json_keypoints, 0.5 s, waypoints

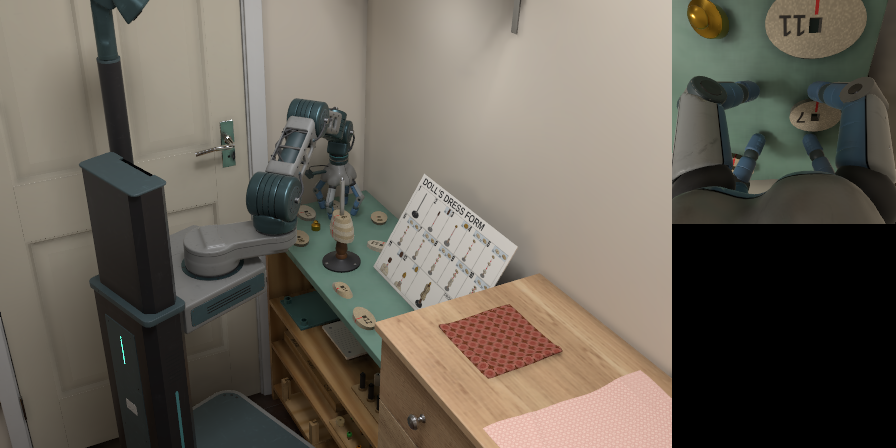R 651 132 21, 0 0 -100, 93 37 0, 83, tips 0 -51 157, 50 0 158, 0 51 157, -51 0 158. Base. Camera -1000 -1467 1300, 62 60 -50, 70 -71 0
{"arm": {"points": [651.4, 131.3, 141.3, 603.3, 112.7, 21.3, 698.9, 150.6, 21.3], "thumb": [0.0, -51.3, 157.2], "index": [50.5, 0.0, 157.7], "middle": [0.0, 50.5, 157.4], "ring": [-50.7, 0.0, 157.6]}, "base": [0.0, 0.0, 0.000]}

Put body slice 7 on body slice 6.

{"arm": {"points": [650.9, 131.4, 137.6, 612.6, 116.1, 17.5, 689.1, 147.2, 17.6], "thumb": [0.0, -39.3, 157.2], "index": [38.5, 0.0, 157.7], "middle": [0.0, 38.5, 157.4], "ring": [-38.5, 0.0, 157.5]}}
